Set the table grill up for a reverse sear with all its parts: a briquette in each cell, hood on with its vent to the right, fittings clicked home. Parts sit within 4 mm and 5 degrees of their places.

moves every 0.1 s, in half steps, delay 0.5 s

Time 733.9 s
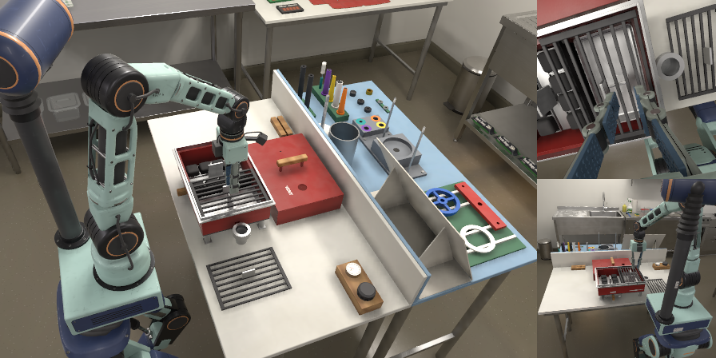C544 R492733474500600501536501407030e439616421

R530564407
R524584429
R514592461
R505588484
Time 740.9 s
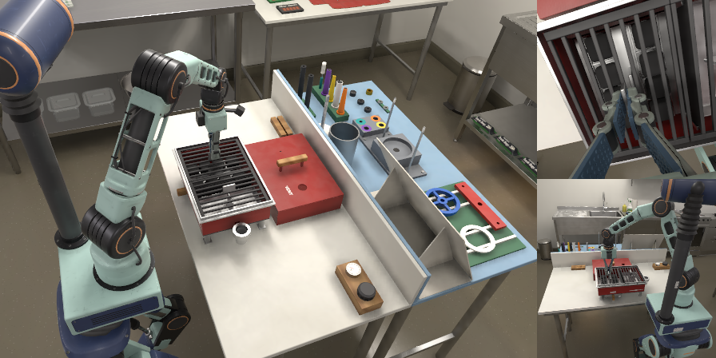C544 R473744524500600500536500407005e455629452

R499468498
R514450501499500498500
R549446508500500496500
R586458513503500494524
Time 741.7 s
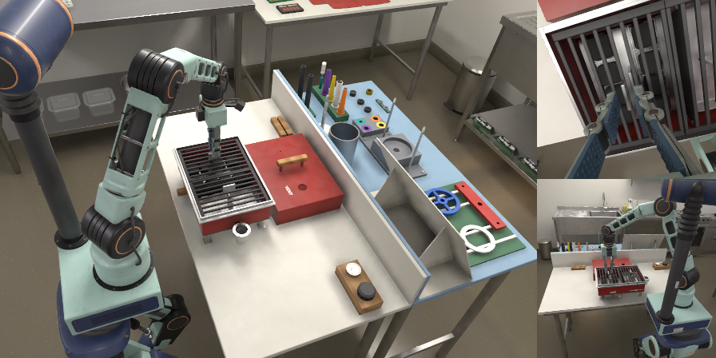C544 R476736525501600500536499407022e454628449

R629510518505498488500
R629514518505500488500
R618522517504500491500
R591530513504500491500
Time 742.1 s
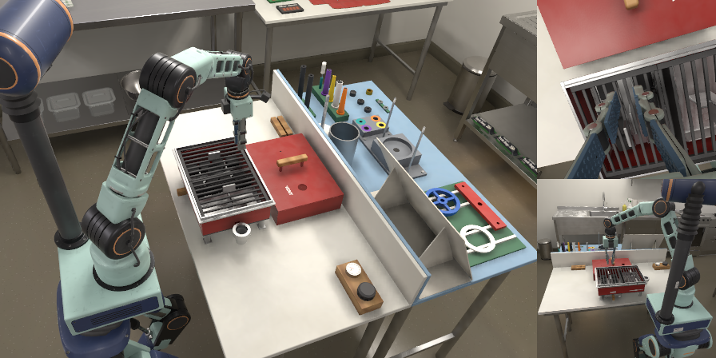C544 R501733528506600502536500407022e464634453

R549540508
R516538505
R502522504
hold
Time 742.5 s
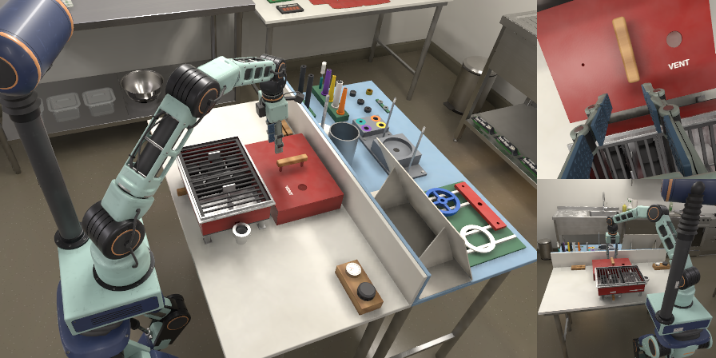C544 R529736532512599505536500407046e475645458

hold
hold
R497524499
R497544499
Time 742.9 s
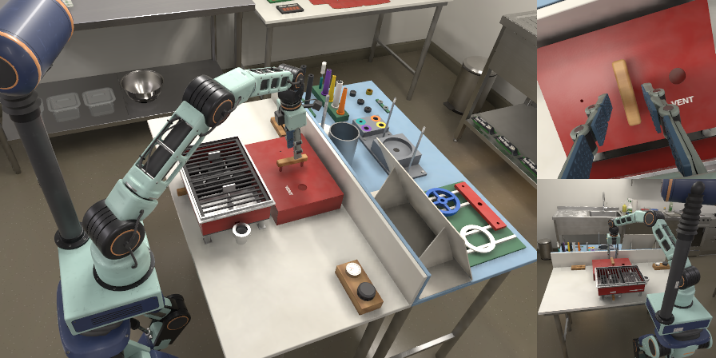C544 R538743533515599506537500407046e479649461

R498546501499498498500
R500534500
R500524500500500500500
R502516499500500500460
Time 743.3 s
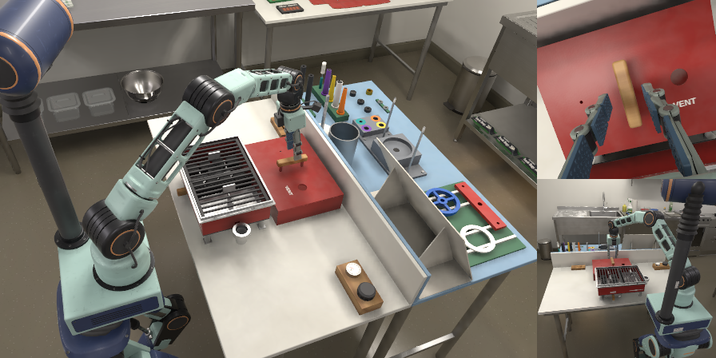C544 R538744533516599507537500407046e479649461

R500506500500500500460
R497500499500500500460
R500500500500500500466
hold
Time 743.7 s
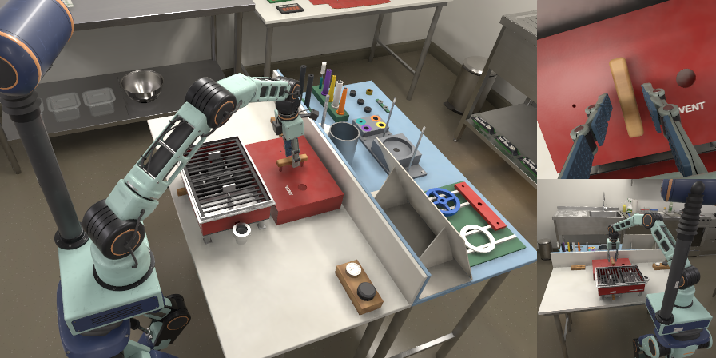C544 R538753533516598506537500407046e480652463

hold
R500496500
R500474500
R500444500
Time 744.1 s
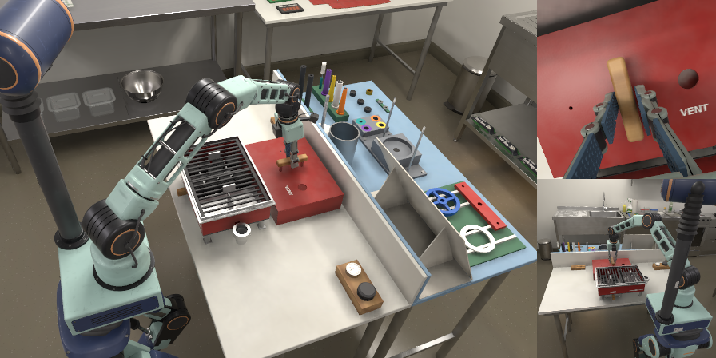C544 R538754533516598506537500407022e480652463

R501402502
R500372500
R496362497
R486364494e479462473
